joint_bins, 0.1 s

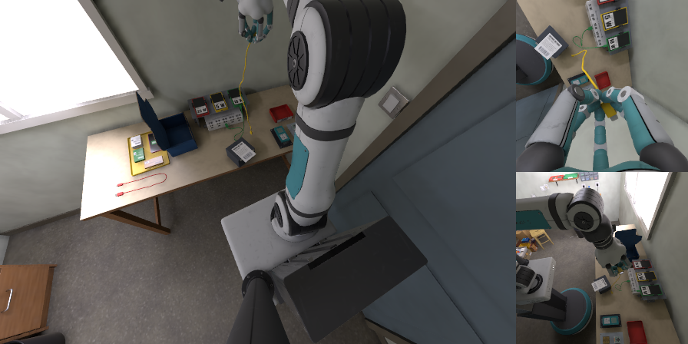R joints 13 8 80 0 74 62, 617 -129 1388, 30 -7 -95, 23 -96 14, 19, tips 0 -12 145, 9 -2 143, 15 14 145, -14 13 145, -10 -3 144. Torso joints 766. Base. Camera -1 158 1692, 42 -21 -89, -44 -90 0

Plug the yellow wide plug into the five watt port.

128 128 128 128 128 128 8 128 128 128 128 128 128 128 128 128 128 128 128 128 128 128 128 128 128 128
